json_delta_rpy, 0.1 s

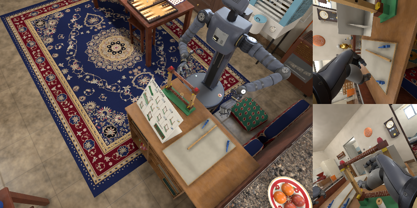R 538 42 242, 36 92 -15, 86 -26 43, 31, tips 15 15 124, 15 78 126, 6 44 75, -10 40 66, -21 39 59. L 542 467 164, 37 53 -76, -82 58 0, 16, tips 15 -25 124, 15 -68 125, 7 -44 75, -10 -40 66, -21 -39 60. Base. Camera 1419 583 1499, -36 -35 -87, -74 67 4

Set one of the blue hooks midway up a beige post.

{"right": {"position": {"x": 7.9, "y": 14.8, "z": -6.2}, "rotation": {"roll": 1.1, "pitch": 3.3, "yaw": 2.1}}, "left": {"position": {"x": 8.9, "y": 19.9, "z": -9.5}, "rotation": {"roll": 0.3, "pitch": -0.5, "yaw": -2.1}, "grip": 0.16}}
